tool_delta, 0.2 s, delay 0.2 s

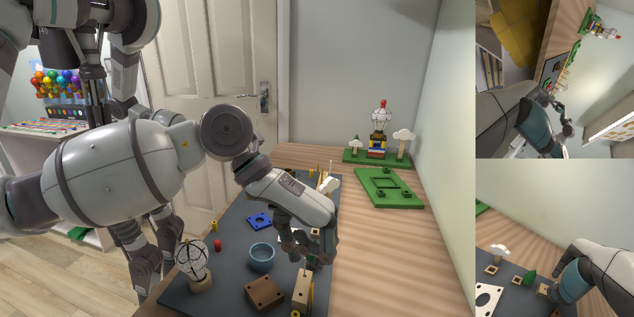R 95 333 323, 6 100 -4, 85 -8 -52, 8, tips 21 38 153, 23 78 155, 9 54 93. L -96 269 869, 10 -62 -77, -60 -66 45, 119, tips 21 14 152, 30 -130 154, 6 -130 154. Base. Camera 415, -3 40 92, 100 7 0

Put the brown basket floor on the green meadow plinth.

R499502482500500500501t500500500i500500500m500500500 Lt500500500 B500500500
